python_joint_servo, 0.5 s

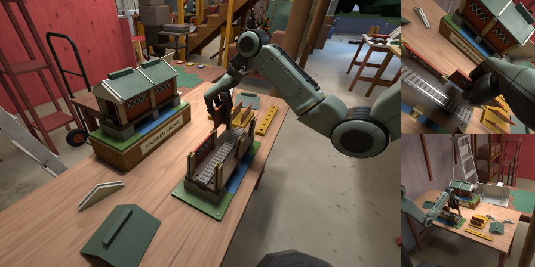R joints -39 18 105 5 -100 -13, 471 351 152, -14 -21 -97, 58 77 -25, 1, tips 20 44 149, 31 65 151, 8 64 150, -14 52 67. Torso joints 738. Base. Camera -82 532 508, 79 -15 -59, -17 -98 2
arm.servo_j([-0.672, 0.306, 1.825, 0.087, -1.743, -0.227])
arm.gripper.move(0.001)
arm.move_thumb(0.020, 0.044, 0.149)
arm.move_index(0.031, 0.065, 0.151)
arm.move_middle(0.008, 0.064, 0.150)
arm.move_ring(-0.014, 0.052, 0.067)
torso.move(0.738)
base.move(0.000, 0.000, 0.000)

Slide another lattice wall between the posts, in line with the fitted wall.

arm.servo_j([-0.673, 0.273, 1.770, 0.086, -1.656, -0.234])
arm.gripper.move(0.000)
arm.move_thumb(0.019, 0.060, 0.143)
arm.move_index(0.029, 0.057, 0.148)
arm.move_middle(0.008, 0.062, 0.149)
arm.move_ring(-0.013, 0.052, 0.067)
